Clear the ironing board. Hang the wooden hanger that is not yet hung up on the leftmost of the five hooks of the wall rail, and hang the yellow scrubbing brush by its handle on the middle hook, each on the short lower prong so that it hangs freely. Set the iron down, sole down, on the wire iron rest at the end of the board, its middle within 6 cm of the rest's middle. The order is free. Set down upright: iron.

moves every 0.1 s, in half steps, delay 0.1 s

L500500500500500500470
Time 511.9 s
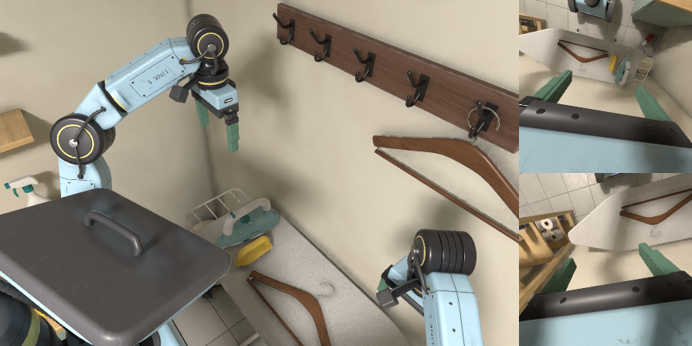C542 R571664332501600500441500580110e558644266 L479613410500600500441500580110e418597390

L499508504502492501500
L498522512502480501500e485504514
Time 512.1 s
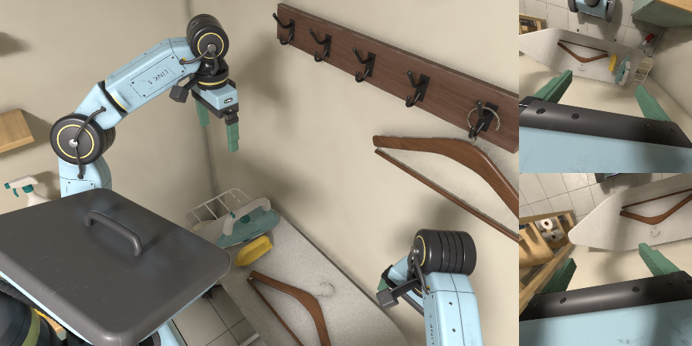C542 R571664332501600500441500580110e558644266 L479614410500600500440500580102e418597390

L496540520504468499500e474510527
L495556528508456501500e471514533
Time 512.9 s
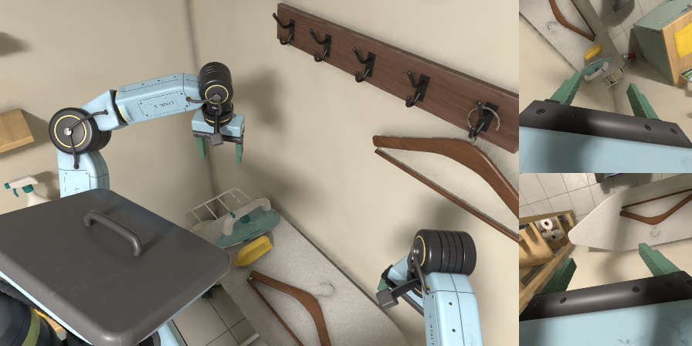C542 R571664331501600500441500580110e558644266 L477642424495599512401494511080e408604405

L495590542510428495500e490546556
L496596545511428491500e492554558
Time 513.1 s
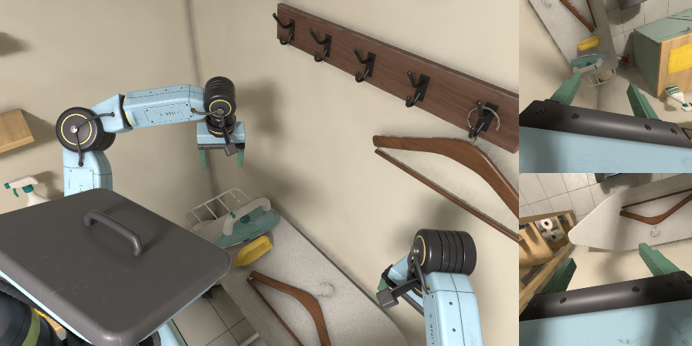C542 R571664332501600500441500580110e558644266 L477651428492599514402495483080e408608411

L499598548510428489500e491562560
L501602549511428485500e490568558
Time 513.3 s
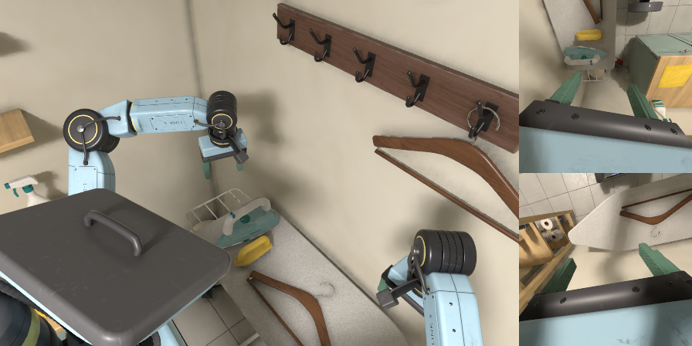C542 R571664331501600500441500580110e558644266 L476662434492598516410499457080e407614417

L503602549512432481500e488576557
L505602550511434478500e486586556
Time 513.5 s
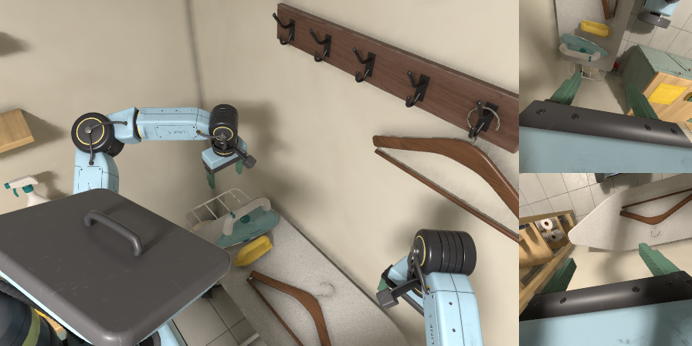C542 R571664332501600500441500580110e558644266 L477673439493598518424507435080e406621424

L506602552512436476500e485590552
L506604552512440475500e485588541
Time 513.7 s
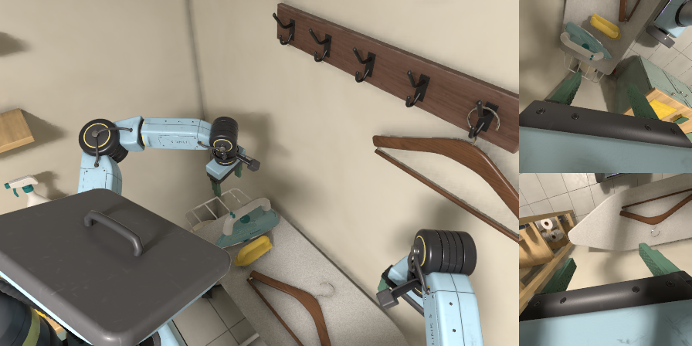C542 R571664331501600500441500580110e558644266 L478687446498598522448517416080e404636433

L508602553515444473500e484572529
L508600553516446471500e485560520
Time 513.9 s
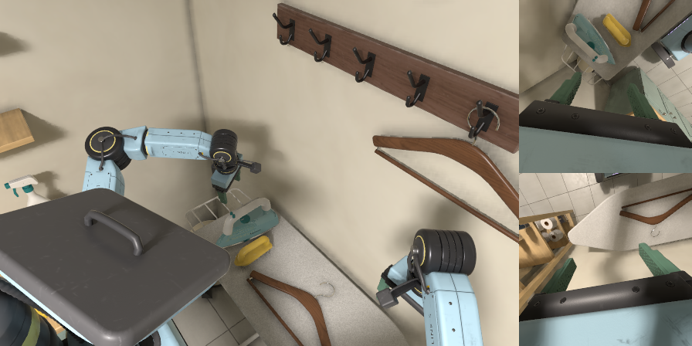C542 R571664332501600500441500580110e558644266 L478696451501597525464524410080e403640435

L510598554517448468500e488560517
L512600554517450468500e493558515
